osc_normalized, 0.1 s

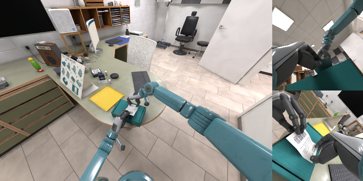R 556 22 832, 0 2 -100, 35 93 2, 34, tips 15 22 125, 21 72 126, 4 72 125. L 467 54 849, 80 -56 -21, -27 -3 -96, 0, tips 14 -40 123, 17 -50 124, 4 -52 124. Base. Camera 147 1 1376, 72 1 -70, 1 -100 0

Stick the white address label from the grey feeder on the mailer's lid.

[0.000, -0.001, -0.010, 0.000, 0.000, 0.000, 0.28, 0.000, 0.000, 0.000, 0.000, 0.000, 0.000, 0.000, 0.000, 0.000, 0.000, 0.000, 0.000, 0.000, 0.000, 0.000, 1.00, 0.000, 0.000, 0.000, 0.000, 0.000, 0.000, -0.002, -0.002, 0.007, 0.000, 0.000, 0.000]
